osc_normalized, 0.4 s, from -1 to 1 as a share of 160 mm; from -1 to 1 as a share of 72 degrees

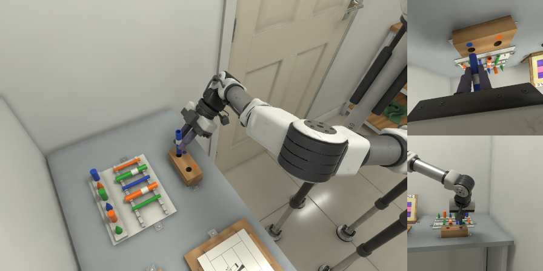R 505 -528 99, 65 -20 -73, 30 95 1, 16. Base. Camera 865 -164 739, -51 -39 -76, -65 76 5

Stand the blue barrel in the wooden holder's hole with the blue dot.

[0.006, 0.000, -0.061, -0.007, -0.001, 0.000, 0.84, 0.000, 0.000, 0.000]
